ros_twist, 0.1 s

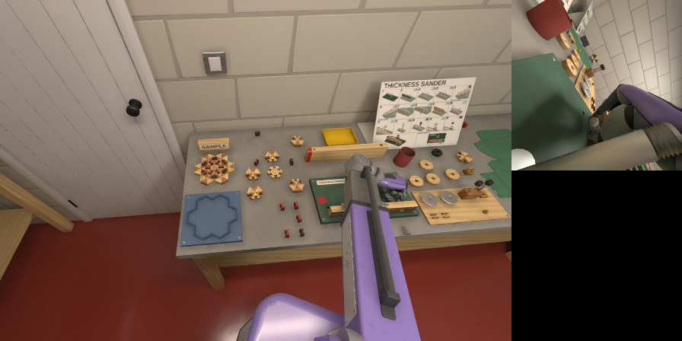R 643 -160 46, -27 -51 -82, 38 -84 39, 0, tips 14 34 121, 16 64 123, 7 32 71, -7 28 66, -17 31 58. Base. Camera 26 196 831, 57 20 -80, 33 -94 0

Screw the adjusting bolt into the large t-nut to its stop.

twist: {linear: {x: -0.003, y: -0.010, z: -0.003}, angular: {x: 1.58, y: 0.93, z: -0.01}}
gripper: {position: 0.000}
thumb: {thumb_x: 0.000, thumb_y: -0.014, thumb_z: 0.003}
index: {index_x: -0.001, index_y: 0.010, index_z: 0.002}
middle: {middle_x: 0.000, middle_y: 0.000, middle_z: 0.000}
ring: {ring_x: 0.000, ring_y: 0.000, ring_z: 0.000}
little: {little_x: 0.000, little_y: 0.000, little_z: 0.000}
cmd_vel: {linear: {x: 0.000, y: 0.000}, angular: {z: 0.00}}
